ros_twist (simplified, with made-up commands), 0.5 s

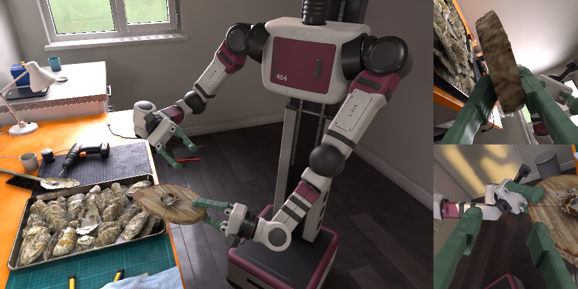R 427 -176 874, 20 94 -27, 64 -34 -69, 50. L 496 -72 790, 31 -93 17, -6 16 99, 19. Camera 935 319 1337, -68 -51 -52, -60 80 -1

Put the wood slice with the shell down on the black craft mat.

right_twist: {linear: {x: -0.043, y: -0.030, z: -0.038}, angular: {x: 0.52, y: 0.32, z: -0.34}}
right_gripper: {position: 0.050}
left_twist: {linear: {x: 0.000, y: 0.000, z: 0.000}, angular: {x: 0.00, y: 0.00, z: 0.00}}
left_gripper: {position: 0.001}
